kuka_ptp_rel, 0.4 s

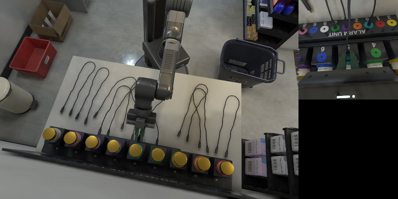R joints 39 30 63 1 42 -1, 557 -480 151, 55 -43 -71, 62 79 0, 10. Torso joints 255. Base. Camera 661 -495 882, -30 17 -94, 47 88 1

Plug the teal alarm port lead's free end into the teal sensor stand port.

PTP_REL {A1 -0.07, A2 -0.03, A3 -0.15, A4 -0.31, A5 0.65, A6 0.41}
GRIP(21.2)
